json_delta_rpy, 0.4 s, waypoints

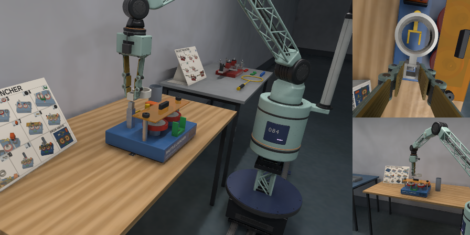R 746 -577 224, 0 0 -100, 1 100 0, 32. Base. Camera 1718 58 570, -86 -37 -36, -43 90 9

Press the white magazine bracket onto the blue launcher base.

{"arm": {"position": {"x": 2.0, "y": -1.6, "z": -7.6}, "rotation": {"roll": 0.0, "pitch": 0.1, "yaw": 0.0}, "grip": 0.00}, "base": {"forward": -0.4, "left": 0.0, "turn_left": 0.0}}
